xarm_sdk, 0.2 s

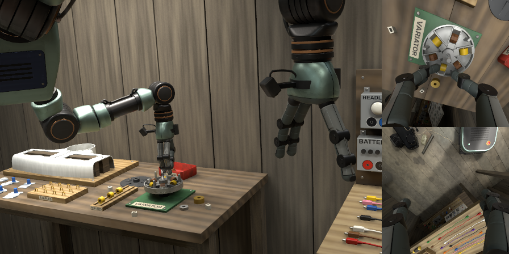R 447 -431 1121, 0 0 -100, 0 100 0, 126, tips 0 -75 146, 12 74 147, -12 74 147. L 482 343 908, 2 -3 -100, 58 82 -1, 32, tips 0 20 145, 12 -18 147, -12 -41 146. Base. Camera 28 -981 1323, 37 91 -21, 92 -39 -7
right.set_servo_cartesian([447.5, -431.5, 1120.6, 179.9, -0.1, -180.0])
right.set_gripper_position(850)
right.move_thumb(0.0, -74.9, 145.6)
right.move_index(11.5, 73.6, 146.7)
right.move_middle(-11.5, 73.6, 146.7)
left.set_servo_cartesian([482.5, 343.3, 907.9, -179.4, 1.7, 144.7])
left.set_gripper_position(214)
left.move_thumb(0.0, 19.5, 145.2)
left.move_index(11.5, -17.6, 146.6)
left.move_middle(-11.5, -41.0, 146.1)
base.move(0.0, 0.0, 0.0)

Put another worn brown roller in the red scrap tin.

right.set_servo_cartesian([447.3, -431.3, 1120.7, 179.9, 0.0, -180.0])
left.set_servo_cartesian([462.2, 368.2, 914.9, -179.8, -0.4, 124.8])
left.set_gripper_position(213)
left.move_thumb(0.0, 19.4, 145.2)
left.move_index(11.5, -17.7, 146.5)
left.move_middle(-11.5, -40.6, 146.3)
